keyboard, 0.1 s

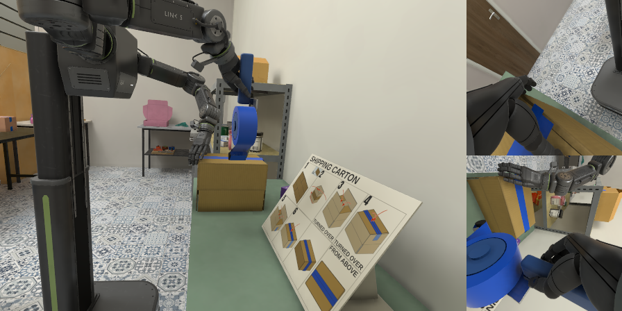R 35 -33 722, 73 68 3, -14 11 98, 16, tips 16 21 104, 17 51 105, 2 49 102, -9 41 98, -21 34 85. L -123 225 978, 5 100 8, 27 -9 96, 81, tips 12 32 89, 17 -110 90, 3 -111 91, -10 -111 87, -26 -105 70. Base. Camera 1165, 1 20 98, 100 -6 0

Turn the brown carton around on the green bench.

R> a1 x15 L> d6 s13 q6
